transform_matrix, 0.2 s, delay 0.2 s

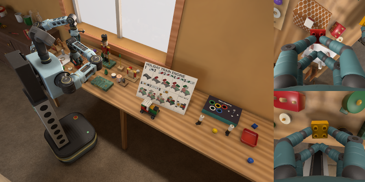R 314 136 125, 0 1 -100, 40 -92 -1, 24, tips 19 -19 129, 19 21 131, -19 5 125, -19 -4 125. L 422 283 231, 0 1 -100, -70 -72 0, 5, tips 18 7 130, 19 -14 132, -19 -9 130, -19 1 129. Base. Camera -195 -1166 1163, 48 50 -73, 74 -67 3
right matrix: 0.918 0.395 0.002 0.314 0.395 -0.918 0.008 0.136 0.005 -0.006 -1.000 0.125; gripper: 0.024; thumb: 0.019 -0.019 0.129; index: 0.019 0.021 0.131; middle: -0.019 0.005 0.125; ring: -0.019 -0.004 0.125
left matrix: 0.717 -0.697 0.000 0.422 -0.697 -0.717 0.005 0.283 -0.004 -0.004 -1.000 0.231; gripper: 0.005; thumb: 0.018 0.007 0.130; index: 0.019 -0.014 0.132; middle: -0.019 -0.009 0.130; ring: -0.019 0.001 0.129
base: 0.000 0.000 0.000

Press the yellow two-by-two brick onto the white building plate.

right matrix: 0.918 0.396 0.001 0.314 0.396 -0.918 0.005 0.136 0.003 -0.004 -1.000 0.141; gripper: 0.009; thumb: 0.019 0.012 0.114; index: 0.019 -0.026 0.099; middle: -0.019 -0.022 0.105; ring: -0.019 0.023 0.105
left matrix: 0.717 -0.697 0.000 0.422 -0.697 -0.717 0.005 0.283 -0.003 -0.004 -1.000 0.231; gripper: 0.000; thumb: 0.019 -0.007 0.123; index: 0.019 0.011 0.119; middle: -0.019 0.010 0.120; ring: -0.019 -0.017 0.118
